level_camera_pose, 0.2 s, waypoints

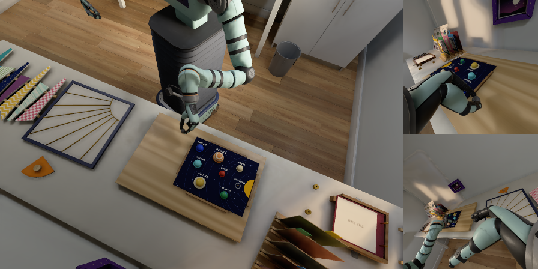R -323 478 742, 93 24 -27, -33 28 -90, 81, tips 13 -10 103, 18 89 104, 3 90 105. L -21 717 360, -40 86 -33, -65 -1 76, 6, tips 12 -25 104, 14 -48 105, 6 -38 53. Base. Camera 807, 6 90 43, 100 -7 0
R419620436593524473467528410081t500500500i500500500m500500500 L495679340460586467435499576006t500500500i500500500m500500500 B500500500

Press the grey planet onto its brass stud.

L505678331464585463429500570000t501488497i501511496
